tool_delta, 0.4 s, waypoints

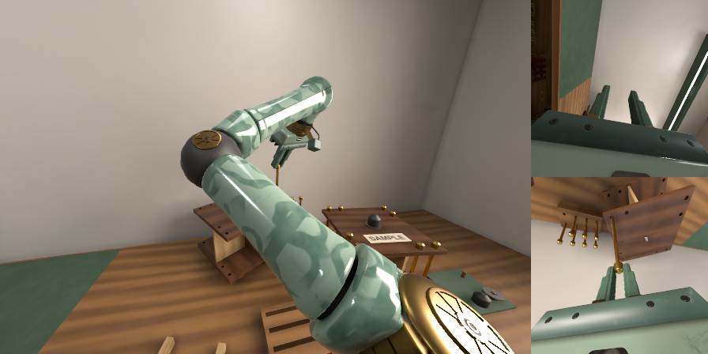R 38 127 537, -35 85 38, -75 -1 -66, 14. L -570 238 -313, -35 0 94, 0 -100 0, 34. Base. Head -60 18. Camera 1245, 0 30 95, 100 0 0

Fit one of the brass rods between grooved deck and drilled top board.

R543499568501500498486 L500500500 E501500
